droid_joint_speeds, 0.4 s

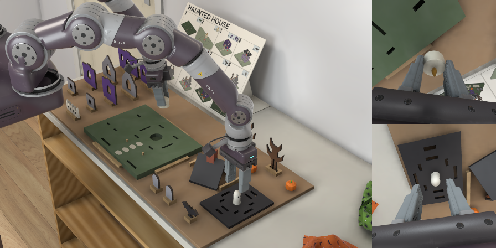R joints 44 69 15 56 0 39 -45, 429 -546 94, 0 0 -100, -1 100 0, 44. L joints -27 68 17 62 -1 24 -21, 528 -48 84, 15 -6 -99, 74 66 7, 36. Torso joints 846. Base. Camera -428 -1518 1107, 49 69 -54, 81 -59 -2

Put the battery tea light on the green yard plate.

[0.00, 0.00, 0.00, 0.00, 0.00, 0.00, 0.00, 0.53, -0.48, -0.18, 0.14, 0.22, 0.02, -0.19, 0.00, 0.67, 0.000, 0.000, 0.000, 0.000]
